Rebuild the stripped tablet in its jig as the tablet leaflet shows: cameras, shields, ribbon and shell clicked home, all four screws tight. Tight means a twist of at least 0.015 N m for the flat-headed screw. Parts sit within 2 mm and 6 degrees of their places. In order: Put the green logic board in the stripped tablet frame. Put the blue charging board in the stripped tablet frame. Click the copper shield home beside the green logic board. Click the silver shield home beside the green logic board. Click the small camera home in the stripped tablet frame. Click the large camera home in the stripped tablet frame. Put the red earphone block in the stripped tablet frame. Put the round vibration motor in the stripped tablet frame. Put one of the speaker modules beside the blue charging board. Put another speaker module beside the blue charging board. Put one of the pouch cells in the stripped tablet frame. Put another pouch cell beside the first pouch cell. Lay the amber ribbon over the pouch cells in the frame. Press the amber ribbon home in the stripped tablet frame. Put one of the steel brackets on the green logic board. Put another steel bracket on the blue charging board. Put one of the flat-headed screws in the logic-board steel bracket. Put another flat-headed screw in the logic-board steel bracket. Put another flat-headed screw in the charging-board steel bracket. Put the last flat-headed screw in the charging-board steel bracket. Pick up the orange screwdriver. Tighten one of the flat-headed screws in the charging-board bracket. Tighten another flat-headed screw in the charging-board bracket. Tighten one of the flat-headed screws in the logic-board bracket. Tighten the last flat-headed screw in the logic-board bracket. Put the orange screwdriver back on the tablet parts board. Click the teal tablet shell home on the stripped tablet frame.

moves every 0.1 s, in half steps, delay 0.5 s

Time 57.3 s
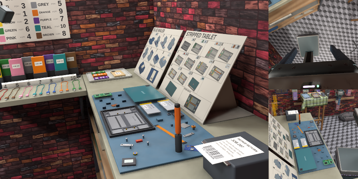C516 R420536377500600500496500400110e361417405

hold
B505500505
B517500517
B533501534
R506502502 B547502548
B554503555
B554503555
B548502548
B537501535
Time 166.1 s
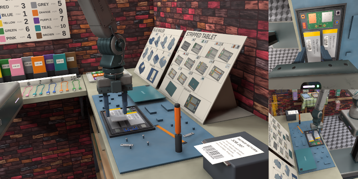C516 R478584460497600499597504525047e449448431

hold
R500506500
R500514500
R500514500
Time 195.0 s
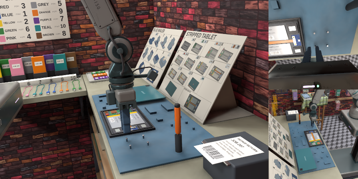C516 R488583425500600500525500403013e447445422

R500520498
R500514500
hold
hold
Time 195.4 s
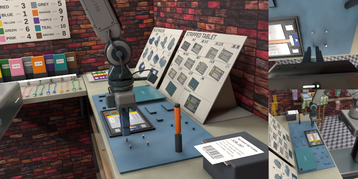C516 R488584424500600500525500403013e448446421

R500500500
hold
R500502500500500500493
hold
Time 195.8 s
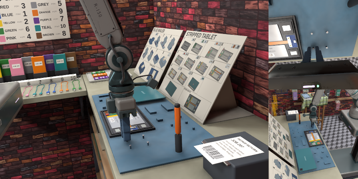C516 R488588424500600500525500403013e450448421

hold
hold
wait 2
R500484502
R499468508
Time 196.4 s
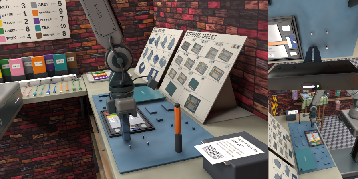C516 R488588424500600500525500403005e451449421

R492462539
R485468575
R483480601
R480492611
R480498615
R480500615
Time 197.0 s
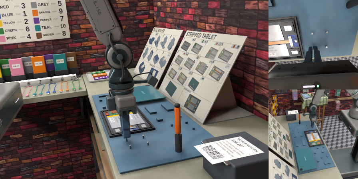C516 R488584425500600500525500403005e447445423

R480500615
R482502611
R483510595
R487520573
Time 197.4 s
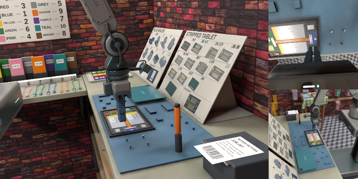C516 R484580443500600500525500403005e444443434

R492524541
R497524514
R502514502
hold
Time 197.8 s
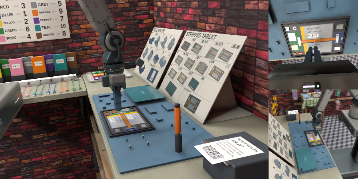C516 R480581470500600499525500403005e439446453

R500500500
hold
hold
R500506498
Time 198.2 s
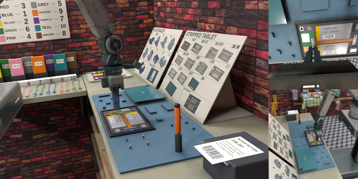C516 R478586478500600500525500403005e440449457

R500512500
R500510500
R500504500
hold
hold
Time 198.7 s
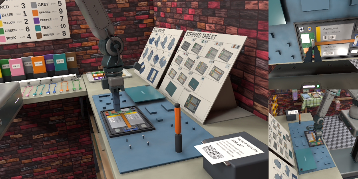C516 R478586478500600500525500403005e441450457

R500502500
R500502500
R500502500
R500502500
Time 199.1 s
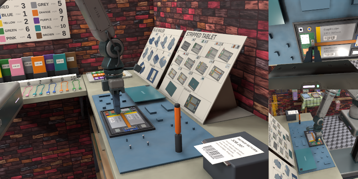C516 R478588478500600500525500403005e441451457

R500502500
R500502500500500500510
R500500500500500500507
R500500500
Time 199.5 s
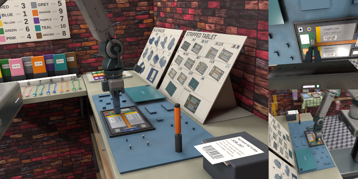C516 R478588478500600500525500403005e441451458

hold
hold
hold
R500486500
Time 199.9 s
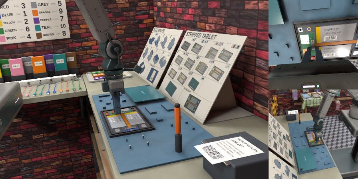C516 R478588478500600500525500403012e442451458

R502470496
R510456475
R521454450
R531468428
R534486415
R539498407500500500500
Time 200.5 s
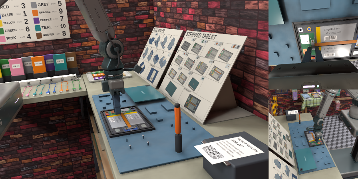C516 R479587478500600500525500403012e440449457

R541500405
R539500407
R538500409
R538502409
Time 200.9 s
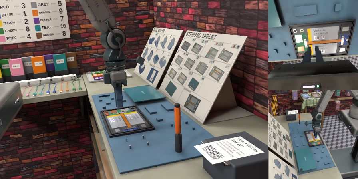C516 R483579467500600500525500403012e441444446

R538504411
R531512424
R523520442
R513524469
